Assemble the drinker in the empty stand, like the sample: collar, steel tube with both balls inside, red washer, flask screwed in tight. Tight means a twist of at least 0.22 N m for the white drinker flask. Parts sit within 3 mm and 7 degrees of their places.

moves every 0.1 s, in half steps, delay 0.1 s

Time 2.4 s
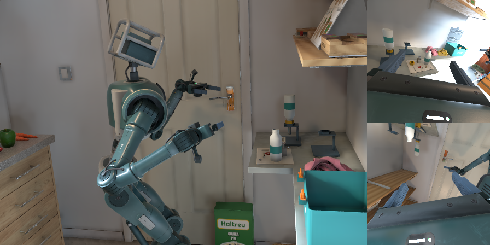C514 R520601636547508588418542540110e428631592 L536587775575507435435498424110e451644802

hold
R500494500 L500494500
R500480500e500482500 L500480500e500482500
R500464500e500464500 L500464500e500464500
R500452500e501454498 L500452500e501454503
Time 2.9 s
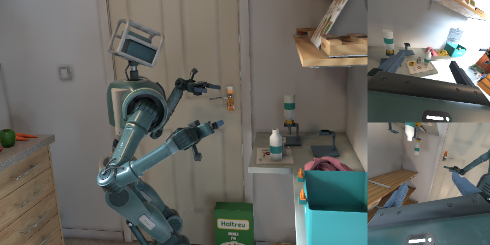C514 R520597636547508588418542540110e428628592 L536582775575507435435499424110e451640802

R500450500e503454497 L500450500e504452506
R500454500e501456498 L500454500e501456503
R500462500e498460504 L500462500e497460497
R500478500e495468507 L500478500e493472491
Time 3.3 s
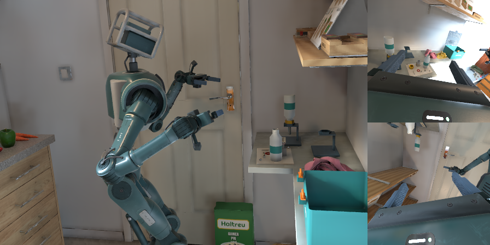C514 R520587636546508588418542539110e428618591 L536573775575507435435498424110e451631803

hold
hold
L500500500
hold
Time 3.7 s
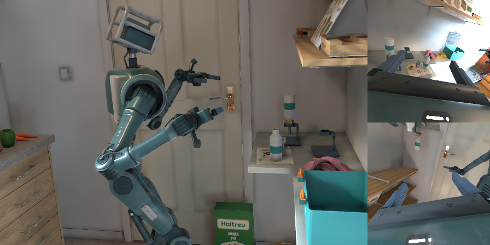C514 R520587636547508588418542540110e428617592 L536572775575507435435498424110e451629802

hold
B503499502
B511496506
B523492513
B535489519
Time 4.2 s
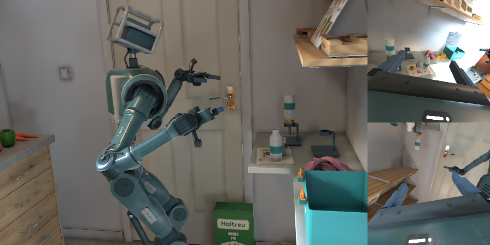C514 R523586637546507589418542539110e434617591 L537572776576506436436499424110e453629801

B546486525
B554483529
B560481533
B562481535
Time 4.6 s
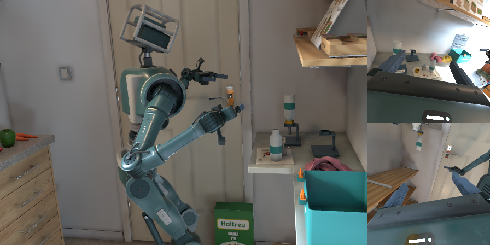C514 R549587641539508592415542532110e465617588 L552572781581507442442498419110e467629800

B564480536
B562481535
B559482532
B553484529
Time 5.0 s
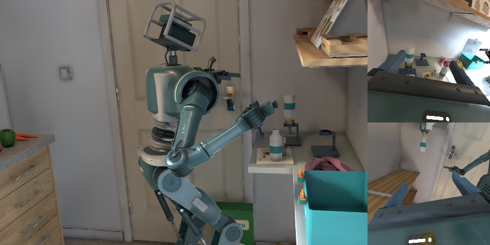C514 R582587650529508595412542523110e504617589 L571572789586507450450498413110e484629799

B545486525
B535488520
B524492514
B512496507
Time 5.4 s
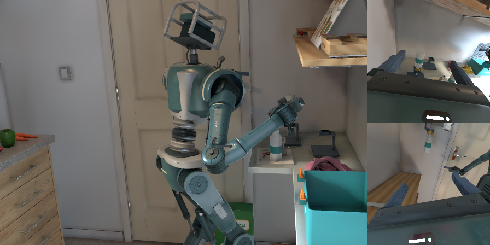C514 R604587657522508597411542517110e527617591 L583572795590507456456498410110e494629799

hold
hold
hold
hold
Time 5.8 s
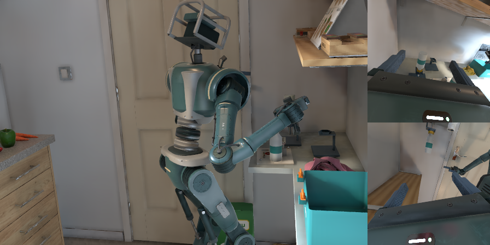C514 R605586658522507597411542517110e528617591 L584572796590507457457498410110e495629800

hold
hold
E497502
E479513
E449532
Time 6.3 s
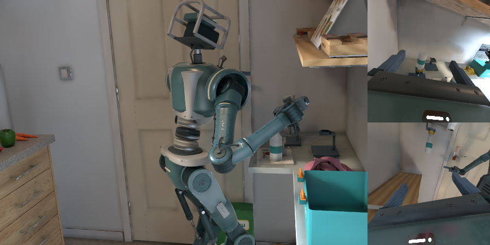C514 R605587658522508597411542517110e528617591 L584572796590507457457498410110e495629800

E419551
E403561
E409557
E436540
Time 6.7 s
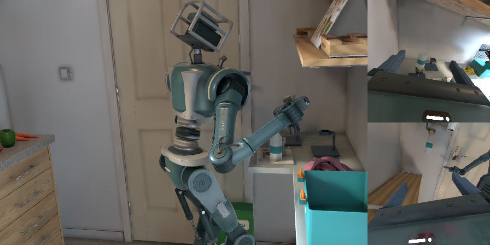C514 R605587658522508597411542517110e528617591 L584572796590507457457498410110e495629800

hold
hold
hold
hold
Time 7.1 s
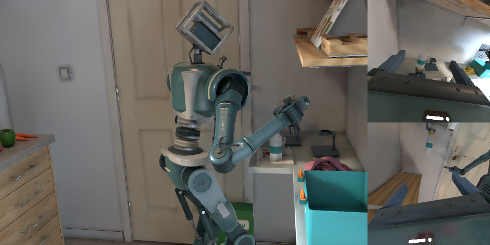C514 R605587658522508597411542517110e528617591 L584572796590507457457498410110e495629800

hold
hold
R503528519505500507491 L517500487494498511487
R506556538507500516480 L533500473488496522471
R506574550509502520500 L542502469485494528500
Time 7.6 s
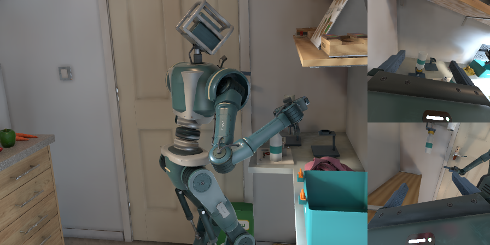C514 R606590661521506598409538517101e527618593 L586572794590510457458494410102e496627803

R503578553509502520485 L539504472487490530469
R497580554507502519500 L536510478492488533500
R494582556504500521500 L536516480496486534482
R490582555502500521500e492510513 L536526482500484533500
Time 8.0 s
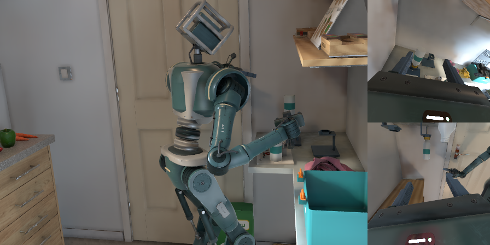C514 R606606672522503598405524520082e524622597 L594573789589527462468478408066e503618811

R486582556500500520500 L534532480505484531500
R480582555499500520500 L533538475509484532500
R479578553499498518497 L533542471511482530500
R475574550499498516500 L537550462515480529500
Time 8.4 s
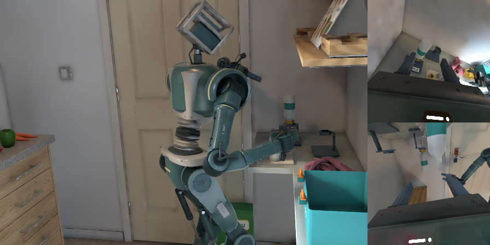C514 R603623684521505598403510520082e522625601 L602580784584548475485476404062e512611815

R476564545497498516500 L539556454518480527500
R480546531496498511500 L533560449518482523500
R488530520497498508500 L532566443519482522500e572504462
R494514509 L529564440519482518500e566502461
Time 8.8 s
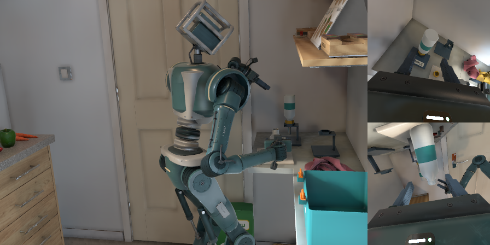C514 R598635692519508598402501519079e521627604 L610593775575565493502487401062e527610810

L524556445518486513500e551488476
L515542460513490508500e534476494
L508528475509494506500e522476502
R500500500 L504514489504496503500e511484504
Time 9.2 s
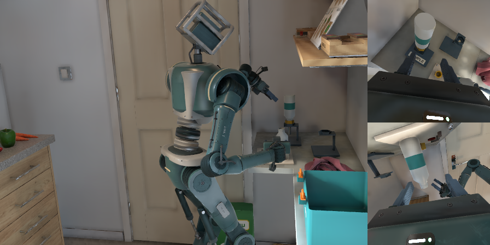C514 R598636693519509598402500519079e522627604 L614603764569572508513499401062e536606807

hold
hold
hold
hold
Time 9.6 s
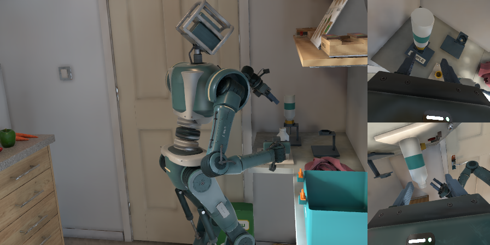C514 R598636693519509598402500519079e522627604 L614604764569572510514500401062e536605807

hold
R520500516492500501500
R539502533483500503500
R549502543479500504500
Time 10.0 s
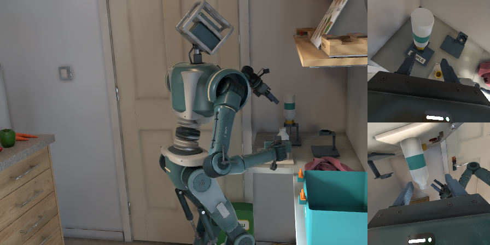C514 R602636696518515597402500519079e529628602 L614604764569572510514500401062e536605807

R545504546481500505500
R534506549486500502500
R524510549492500501500
R514512545496500501500
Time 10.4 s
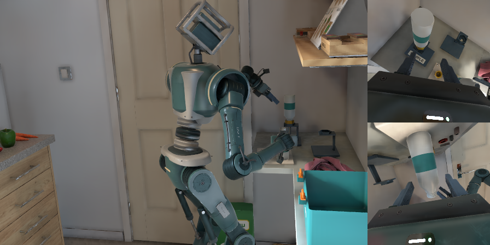C514 R609638706518525595402500518079e544630604 L614604764569572510514500401062e536605807

R509510542
R505508531
R502506521
hold
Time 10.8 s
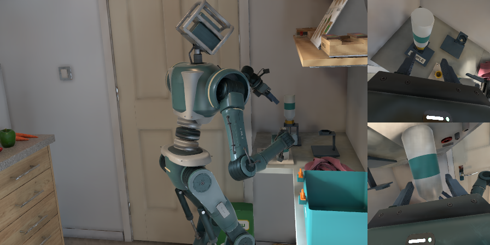C514 R611640713518526595402500518079e548633608 L614604764569572509514500401062e536605807

hold
hold
R500500500500500500473
hold
hold
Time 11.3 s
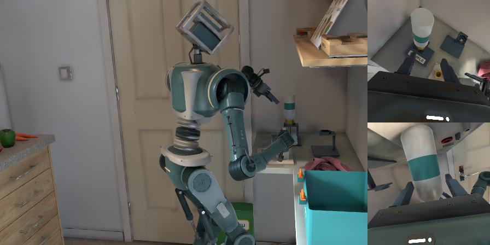C514 R611640713518526595402500518070e548634609 L614604764569572509514500401062e536605807

hold
hold
hold
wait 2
R498482498 L500520488500514500500
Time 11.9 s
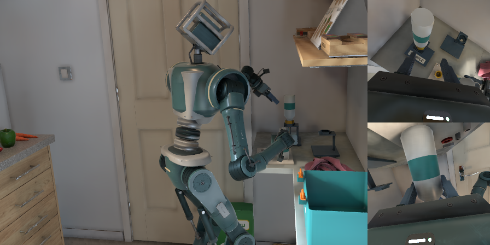C514 R611640713518526595402500518055e548634609 L614604764569572509514500401062e536605807

R498462498501500504500 L501542474500526502500
R497444493507498516500 L500556467502534502500
R496430489517500529500e507496495 L500560465502538502497
R497414481524502547500e505496495 L498562465502540502500
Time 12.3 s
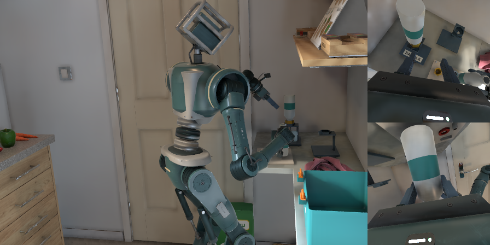C514 R610631712515524596402492518055e550632607 L615613758568573497495501400062e531609808

R500402480530502562500e509496495 L498562465500538502500
R506396477532502571500e519494495 L498562465500538502500
R514396478532504573500e525494496 L498560465500538502500
R522398477532506575500e529494497 L496562465499538504500
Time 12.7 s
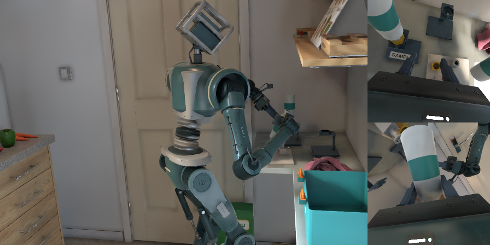C514 R611611708510509599417446513055e553631606 L614626751564574479467501406059e526612809

R530402477531506578500e531492497 L496562465501538504500
R536414478531506578500 L496562467502538502500
R542426481533506579500 L496560467500538502500
R546442482535508579500 L497556469500536502500
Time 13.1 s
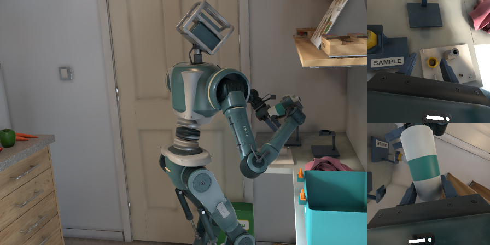C514 R617591703513493599459409499055e560629605 L614639744554576463443501418059e525614808

R550454482537510580500 L497548473500532502500
R549470484537512578500 L498536479500524500500
R549482486538512576500 L498522487500516500500
R549494486542512574500 L497510493
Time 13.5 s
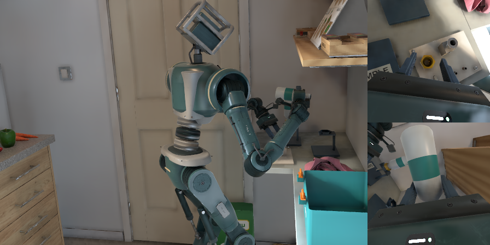C514 R627583700528479594513404475055e562627603 L613648738544576452427500432059e527615806

R551506485544512573500
R549516486546514571500 L500500500
R547522488547514569500
R543532487549516565500
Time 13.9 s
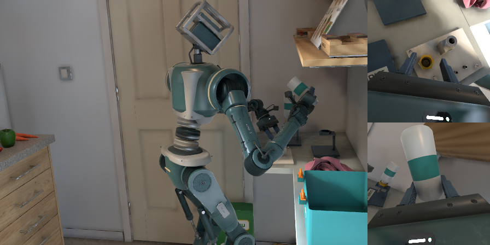C514 R638584697550471582553436445055e563622598 L613649738543576452426500433059e527615806

R541542485552518564500e521476483
R535550486547518555500
R528550489539518543500
R519544493525514529500
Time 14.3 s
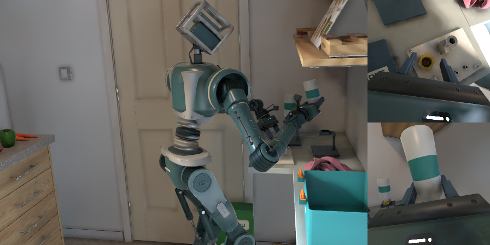C514 R646593694571471564563485423055e564623599 L613649738543576452426500433059e527615806

R511532496513510519500
R505518497
R500504498502502502500
R500500500
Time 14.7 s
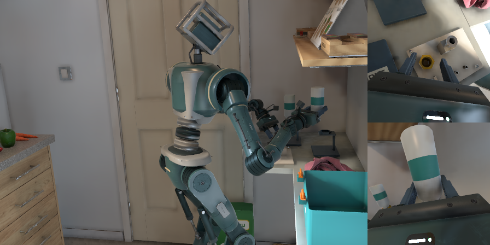C514 R648599693578475557559500419055e562626602 L613649738543576452426500433059e527615806

hold
L500502500500502500496
L500504498500510500500
L502508498500520500500
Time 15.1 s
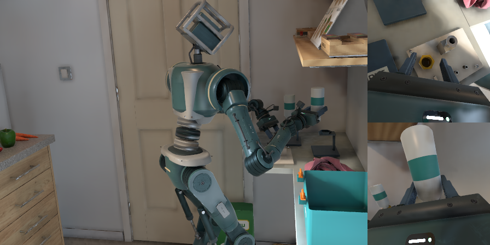C514 R648599693579474556558500419055e562626602 L613649738542576451425500434055e527615806

L502510498500526500500
L502512498500526500500
L502514498500522500500
L502518498500516500500
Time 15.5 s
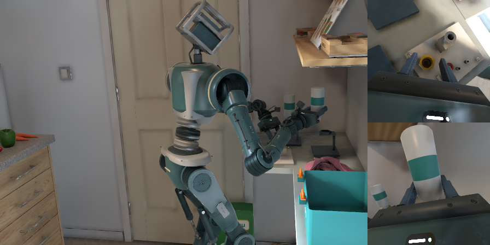C514 R648599693579474556558500419055e562626602 L614652738533576445414500448055e530614805

L500522498500510500500
L498522500
L498518500
L500512500
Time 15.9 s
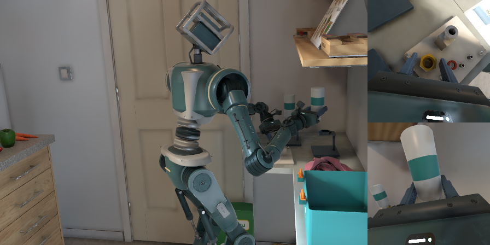C514 R648599693579474556558500419055e562626602 L614656737530576443411500454055e530615804

hold
hold
L500500500500500500481
hold
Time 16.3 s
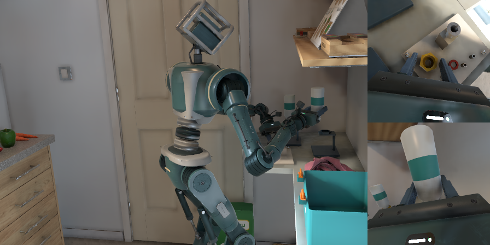C514 R648599693579474556558500419055e562626602 L614657737530576443411500454055e530615803

hold
hold
hold
hold
L506480499500496500500
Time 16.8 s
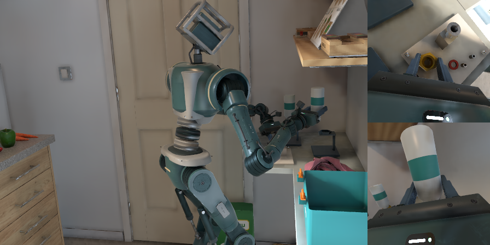C514 R648599693579474556558500419055e562626602 L614657737530576443411500454039e530615803

L515460496500490500500
L530444493502480500500
L544438489500474500500
L561434486500468500500
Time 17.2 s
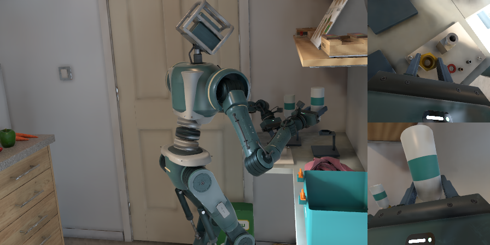C514 R648599693579474556558500419055e562626602 L618648736535577446417500445039e535612803

L572438484500466500500
L580444482500464500500
L587448481500462498500
L589454479502464498500
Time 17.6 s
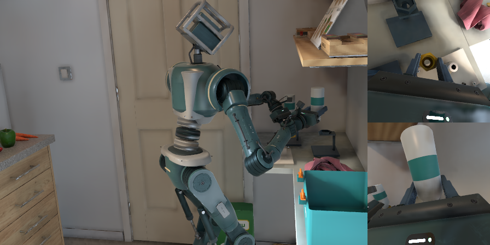C514 R648599693579474556558500419055e562626602 L633636733547577456433499426039e547607795

L589460479502464500500
L585468480500464500500
L580474484500464498500
L571484486500464498500
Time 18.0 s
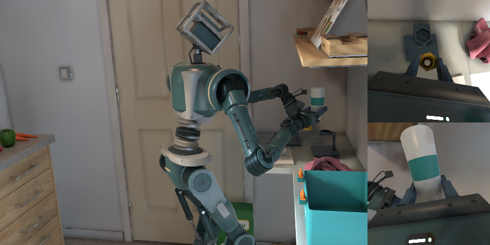C514 R648599693579474556558500419055e562626602 L652628728557577470454499411039e559601782

L561494488500466498500
L542504493500474500500
L525508496500480500500
L513512498
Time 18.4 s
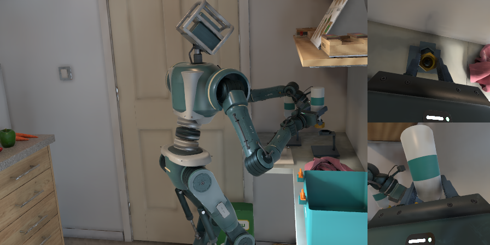C514 R648599693579474556558500419055e562626602 L663627726562577483474499403039e565597772

L506510499500496500500
L502506500
hold
hold
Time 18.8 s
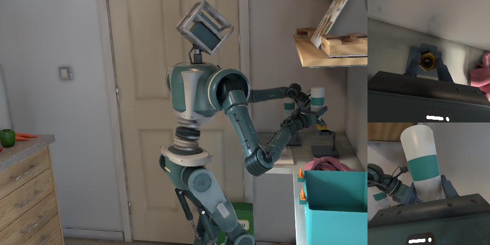C514 R648599693579474556558500419055e562626602 L664628726562577485478499403039e565597771

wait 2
L502500500
L504500499
L509500497
L511500498
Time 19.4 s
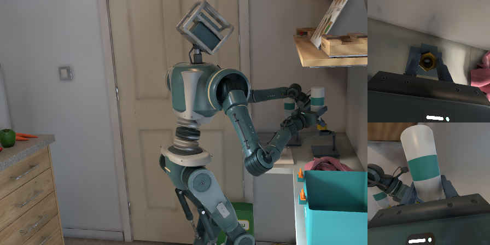C514 R648599693579474556558500419055e562626602 L665629726562577485478499403039e566596770

L511500498
L509498497
L509500497
L508502499
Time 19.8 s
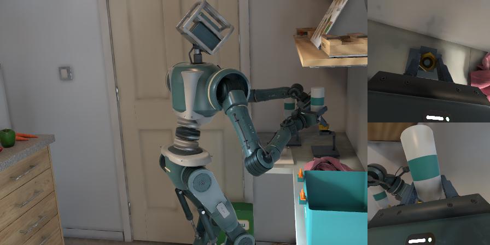C514 R648599693579474556558500419055e562626602 L667629725562577485478499403039e567595768

L506504499
L502506498
L500510500
L498512500
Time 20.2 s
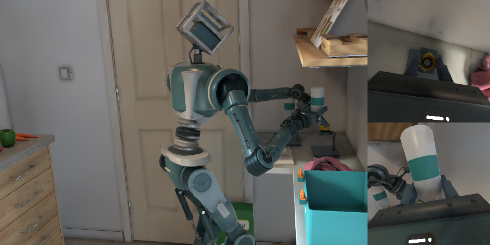C514 R648599693579474556558500419055e562626602 L668630725562577485477499403039e567595767

L500512502
L500510500
L500508500
L498508498
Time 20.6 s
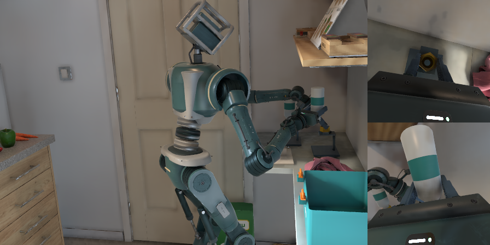C514 R648599693579474556558500419055e562626602 L668631725563577485478500403039e567596767

L498510500500500500513
hold
L500504500
hold
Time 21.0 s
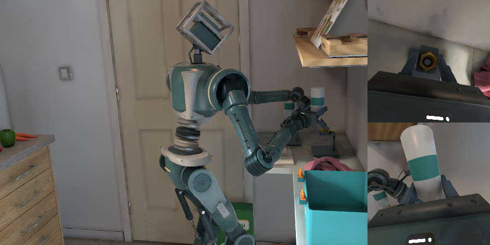C514 R648599693579474556558500419055e562626602 L668633725563577485478500403052e566597767

hold
hold
L494482499500504500500
L483468495502508500491
L461464489502514502500
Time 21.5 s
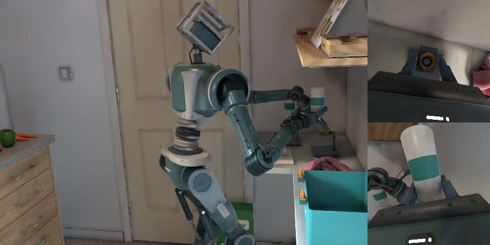C514 R648599693579474556558500419055e562626602 L666629725562577484475500403048e566596769

L440472483502520502488
L419488478502524502500
L405504473501526504494e465536547
L399516472501526504500
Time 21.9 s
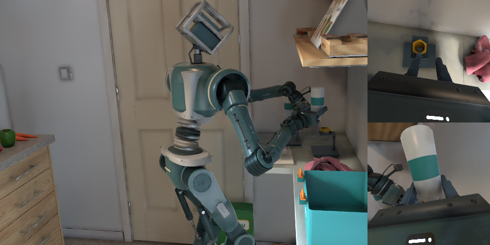C514 R648599693578474556558500419055e562626602 L651626721558578476460501408030e561601779

L395524472501524504500
L395532472501522504500
L397536472501522504500
L399540472501520504500
